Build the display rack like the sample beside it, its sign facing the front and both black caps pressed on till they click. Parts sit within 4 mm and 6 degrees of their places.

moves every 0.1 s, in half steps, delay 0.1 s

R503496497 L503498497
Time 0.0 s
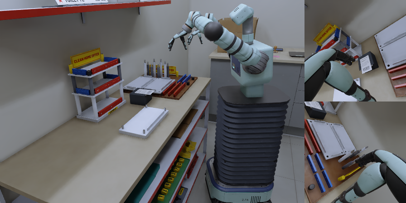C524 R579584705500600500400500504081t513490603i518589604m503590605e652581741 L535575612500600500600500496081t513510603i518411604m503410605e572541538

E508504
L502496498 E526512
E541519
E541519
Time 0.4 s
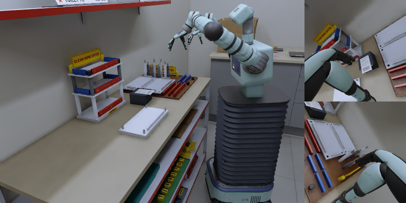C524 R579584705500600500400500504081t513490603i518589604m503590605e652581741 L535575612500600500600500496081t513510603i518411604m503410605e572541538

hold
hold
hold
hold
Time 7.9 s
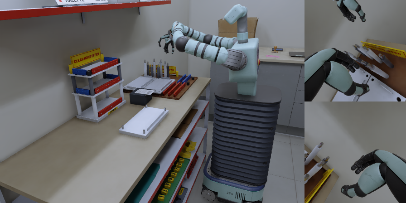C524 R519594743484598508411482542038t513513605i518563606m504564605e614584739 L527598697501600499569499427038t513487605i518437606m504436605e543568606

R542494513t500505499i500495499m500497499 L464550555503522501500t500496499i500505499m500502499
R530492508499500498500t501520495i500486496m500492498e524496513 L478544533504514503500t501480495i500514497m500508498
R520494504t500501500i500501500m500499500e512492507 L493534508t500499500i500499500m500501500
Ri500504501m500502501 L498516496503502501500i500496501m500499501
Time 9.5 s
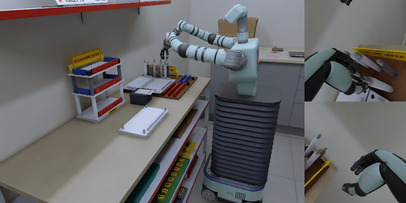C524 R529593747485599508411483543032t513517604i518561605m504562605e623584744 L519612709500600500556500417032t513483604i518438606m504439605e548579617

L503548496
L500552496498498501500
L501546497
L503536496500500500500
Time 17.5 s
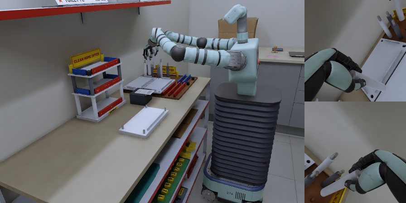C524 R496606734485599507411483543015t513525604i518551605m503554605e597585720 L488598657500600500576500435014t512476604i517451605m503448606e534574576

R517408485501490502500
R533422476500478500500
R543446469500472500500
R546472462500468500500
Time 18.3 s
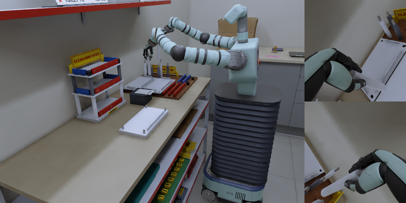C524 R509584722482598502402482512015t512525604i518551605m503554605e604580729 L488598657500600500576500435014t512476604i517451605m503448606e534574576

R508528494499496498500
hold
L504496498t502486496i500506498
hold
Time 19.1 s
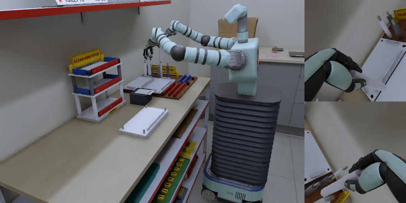C524 R511590720483598501402483506015t512525604i518551605m503554605e606584731 L488598657500600500576500435014t513476604i518451605m503448606e534574575

B497538523
B496548530
B495555534
B494559537
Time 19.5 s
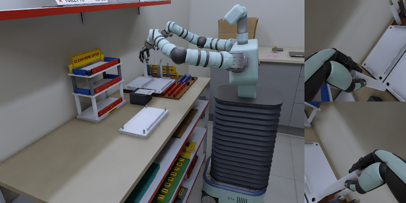C524 R499590696483598499402483499015t512525604i518551605m503554605e593584713 L480598631500600500580500440014t513476604i518451605m503448606e532574552

B494560538
B494558536
B495554533
B496546529
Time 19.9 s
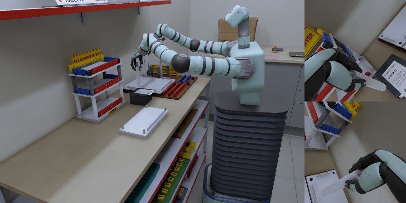C524 R482590653483599498402483488015t512525604i518551605m503554605e574584682 L471598586500600500586500450014t513476604i518451605m503448606e531574514

Rt502513496i499491497 B497536523
B498524515
B499511507
hold
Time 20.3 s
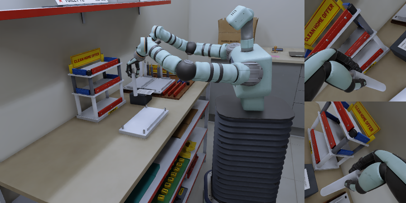C524 R474590624483599497403483481015t513525604i518551605m503554605e564584661 L468598556500600501590500456014t513476604i518451605m503448606e533574491

hold
hold
hold
hold
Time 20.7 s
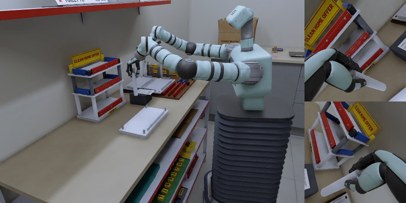C524 R475590626483598496403483481015t513525604i518551605m503554605e564584660 L468598558500600500590500456014t513476604i518451605m503448606e534574490

hold
hold
hold
hold
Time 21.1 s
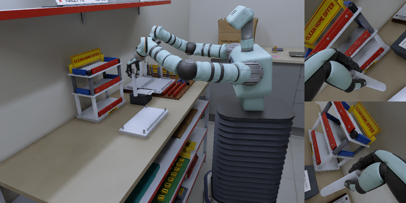C524 R474590624483599497403483481015t513525604i518551605m503554605e564584659 L468598557500600500590500456014t513476604i518451605m503448606e534574490

R507504482500496500500 L499502484500498500500
R508514458500492500500 L493508465500494500500
R512524433502488500500 L485514444500492502500
R515532416502484500500 L480520428498490502500
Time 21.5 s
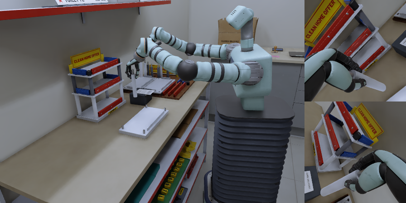C524 R475592621483598496404483478015t513525604i518551605m503554605e563586659 L467599554500600500591500458014t513476604i518451605m503448606e534574488

R515534410500482500500 L479522421498488502500
R515536408500480498500 L478522419498486502500
R515536410502480498500 L479524421498486502500
R517536409502480500500 L479524421498488502500
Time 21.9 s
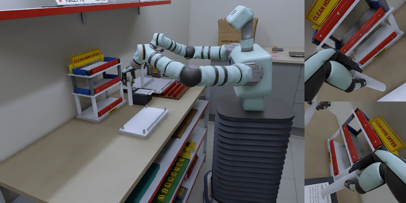C524 R478601601485599495408484465015t513525604i518551605m503554605e560591652 L462605537498600499594501466014t513476604i518451605m503448606e537578478

R517536409500480500500 L478524419498488502500
R515536410500482500500 L479522421498486502500
R516536411502482500500 L480522424498486502500
R515532420500484500500 L481522432498490502500
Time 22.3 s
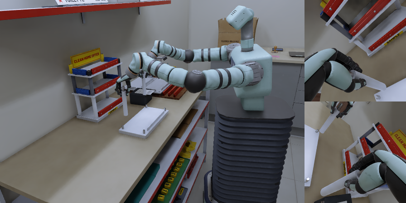C524 R481609580486599494414485452015t513525604i518551605m503554605e557595643 L456611519497600498597503476014t513476604i518451605m503448606e540581471

R511530449500488498500 L488522458498494502500
R506528478 L497522486
R506516497 L504510501500498500500
L505500505
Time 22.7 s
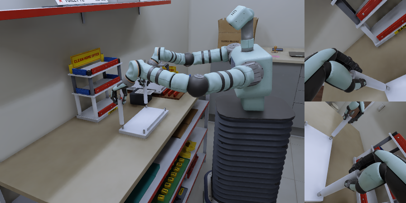C524 R482617568488599494418486444015t513525604i518551605m503554605e555599635 L453617508496600498598503481014t513476604i518451605m503448606e541584468

hold
hold
hold
R502498500500500502500 L502498500502500498500
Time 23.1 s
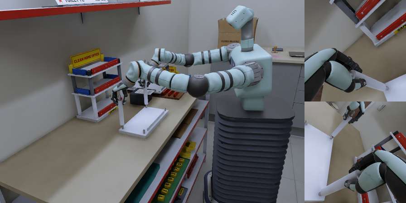C524 R482618568488599493418486444015t513525604i518551605m503554605e555599635 L453618509496600498598503482014t513476604i518451605m503448606e541584468

R502502502 L500502500503500495500
R503504504 L502506502
R503506504 L503506504
R502508502 L504506501
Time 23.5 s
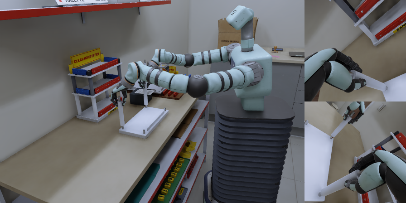C524 R482619568487599494418486444015t513525604i518551605m503554605e556600635 L452619508499600499598501482014t513476604i518451605m503448606e541585468

R504508501 L504506501
R504508501 L504506501
R502508502 L504506501
R502506502 L502506502
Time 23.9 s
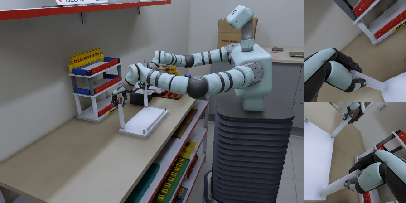C524 R482622568487599494418486444015t513525604i518551605m503554605e556601635 L452621508498600499598501482014t513476604i518451605m503448606e541586468

R504506501 L502508502
R504508501 L504508501
R502508502 L504506501
hold
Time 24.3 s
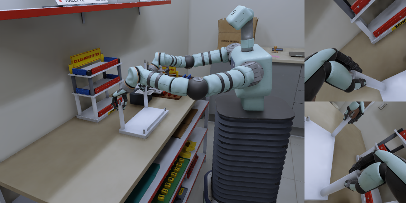C524 R482624567487599494418486444015t513525604i518551605m503554605e556603635 L452624508498600499598501482014t513476604i518451605m503448606e541587468

hold
L502500502
R502500502
Rt501511497i499492498m501496499 Lt501488496m500506497
Rt501505499i499497499m500498500 L502498502t501495499i500502499m500503499
R502498502t500499500i500501500m500501500 Lt500501500i500499500m500499500
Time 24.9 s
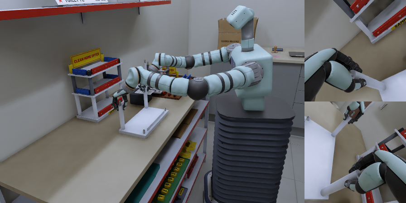C524 R482625568487599494418485444015t513525604i518552605m503554605e556603635 L453625508498600499598502482014t513476604i518451605m503448605e541588468

Rt500499500 Lt500501500
Rt500498500i500502500m500502500 Lt500502500i500498500m500498500
Rt500498500i500502500m500502500 Lt500502500i500497500m500498500
Rt500496500i500505500m500505500 Lt500504500i500495500m500495500
Rt500494500i500507500m500506500 Lt500507500i500490500m500492500
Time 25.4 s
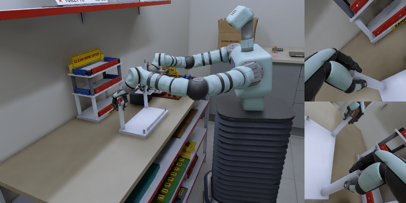C524 R482625567487599494418486444020t513523604i518554605m503556605e556603635 L452625508499600499598501482018t513478604i518449605m503446606e541588468

Rt500495500i500507500 Lt500506500
Lt500502500m500496500
hold
Li499499500
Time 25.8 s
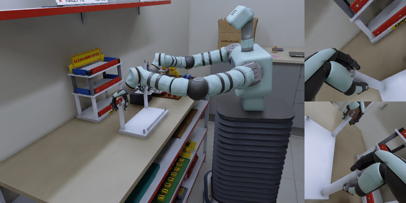C524 R482625568487599494418486444031t513518604i518561605m503562605e556603635 L453625508498600499598501482032t513484604i518440605m503438606e541588468

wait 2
R502494502 L502494502
R502478502 L502492502
R504458501 L505492503
R507432507500502500500 L504488501
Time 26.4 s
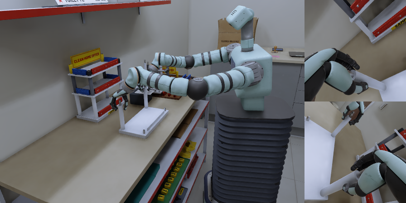C524 R482623567487599494418486444032t512517604i518562605m503562605e556602635 L452624508498600499598501482032t513483605i517439605m503438606e541588468

R511412516500506500500 L504484501
R528436541500514498500 L504480501
R548480568499526496500 L502476502
R555516585499532494500 L503474504
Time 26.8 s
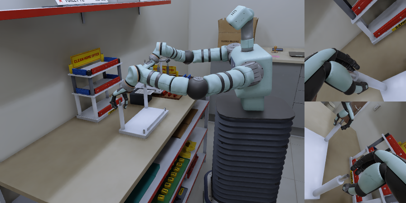C524 R485609572487599494415486449032t512517604i518562605m503562605e556594639 L453622508498600499598501482032t513483605i517439605m503438606e541586468

R557532587499532494500 L503472504
R557538585501532494500 L502468502
R556540583501532494500 L504464501
R558540583501532494500 L506466499500502500500
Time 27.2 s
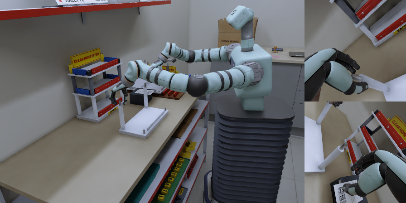C524 R497614590489599497405489471032t512517604i518562605m503562605e563598657 L452616509498600499598501482032t513483605i517439605m503438606e541584469

R557540585500534492500 L508466499500504500500e499482504
R557540585499534492500 L510466498500506500500
R557540585499532494500 L510468498500510500500
R557540585501532494500 L510470498500510500500
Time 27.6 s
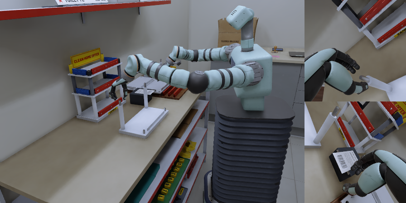C524 R509623608492600498400492496032t512517604i518562605m503562605e574601672 L453610508499600500598501479032t513483605i517439605m503438606e541580468

R556538583501534494500 L512474498500508500500
R556538583501534494500 L511478496500508500500
R557540585500532492500 L509480496500506500500
R556540583501532494500 L508482499500504500500
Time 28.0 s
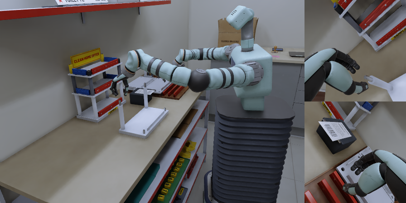C524 R521632627496600500402496521032t512517604i518562605m503562605e588600684 L455604507499600500596501472032t513483605i517439605m503438606e542579467

R554538579501532494500 L506484499500504500500
R537536556499522496500 L504488499500504500500
R519534525500510498500 L504492499
R507522507
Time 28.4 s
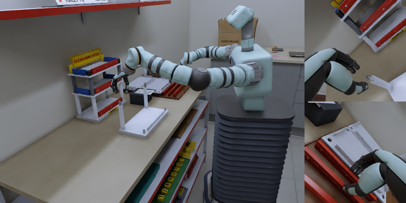C524 R531641643499600499409500541032t512517604i518562605m503562605e602599691 L456601507499600500595501469032t513483605i517439605m503438606e542578467

hold
hold
R502498500
Rt500502500i500498500m500499500
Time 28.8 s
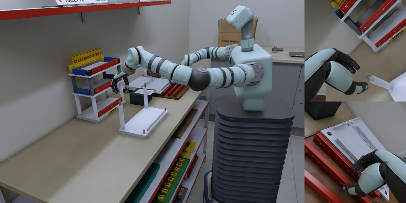C524 R532644644500600500409500542032t512517604i518562605m503562605e603600691 L456601507499600500595501469032t513483605i517439605m503438606e542577467

Rt500505500i500495500m500495500
hold
Rt500504500i500495500m500495500
Rt501500500i500499500m501500500
Rt500504499i500497499m501499500
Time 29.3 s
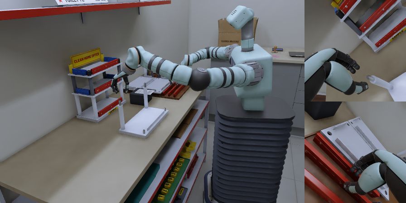C524 R532645644500600500409500542023t513522604i518557605m503557605e603600691 L456601507499600500595501469032t513483605i517439605m503438606e542578467

Rt500502500i500498500m500498500
Rt500504499i500497499
Rt501507498i499495499m500497499
Rt500498500i500501500m500501500
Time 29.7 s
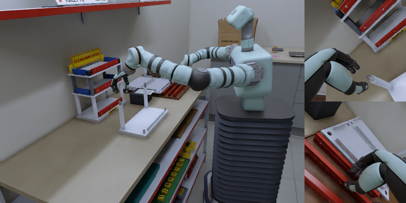C524 R532645644500600500409500542018t513525604i518554605m503555605e603600691 L456601507499600500595501469032t513483605i517439605m503438606e542578467

Rt500502500i500499500m500499500
Rt500505499i500497499m500498499
Rt501511497i500493498m500496499
Rt499497501i500502501m500500501
Rm500502501
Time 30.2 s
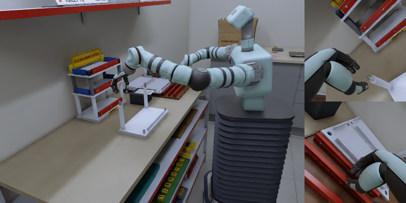C524 R532645644500600500409500542009t513530602i518550604m503553604e603600691 L456601507499600500595501469032t513483605i517439605m503438606e542578467

hold
Rt500496501
Ri500501500
R500498498
